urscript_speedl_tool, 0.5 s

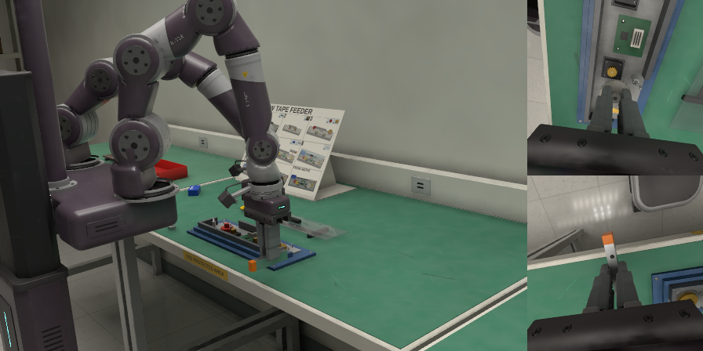R -16 445 1129, 0 100 0, -62 0 78, 11. L -26 462 1341, -1 100 0, 78 1 62, 14. Base. Camera 527, -2 24 97, 100 6 0

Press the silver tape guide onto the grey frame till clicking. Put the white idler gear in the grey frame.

speedl(in_tool([0.000, 0.000, 0.000, 0.00, 0.00, 0.00]), a=5) # right
rq_move(255) # right
speedl(in_tool([-0.003, -0.001, 0.020, 0.00, 0.00, 0.00]), a=5) # left
rq_move(255) # left
set_base([0.000, 0.000, 0.000])
